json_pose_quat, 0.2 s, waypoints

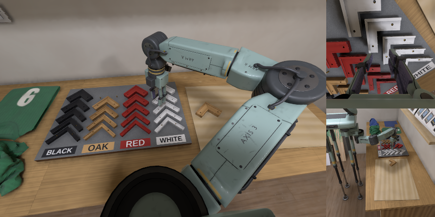R 667 -45 87, 1 1 -100, -75 -66 -1, 42. Base. Head -8 50. Camera 232 -11 525, 64 -9 -77, -14 -99 0
{"arm": {"position": [0.667, -0.045, 0.087], "rotation": [0.005, -0.911, 0.413, -0.001], "gripper": 0.042}, "base": [0.000, 0.000, 0.000], "head": [-0.141, 0.872]}

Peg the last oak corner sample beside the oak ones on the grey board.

{"arm": {"position": [0.649, -0.110, 0.087], "rotation": [0.000, -0.909, 0.417, 0.001]}, "head": [-0.139, 0.871]}
